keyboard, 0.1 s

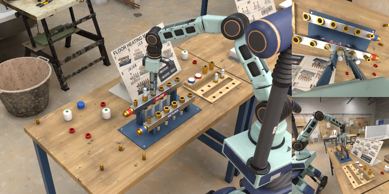R 36 1076 1428, -1 100 0, -27 0 -96, 25. Base. Camera 1253, 0 62 78, 100 0 0

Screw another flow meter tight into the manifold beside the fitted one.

> x24
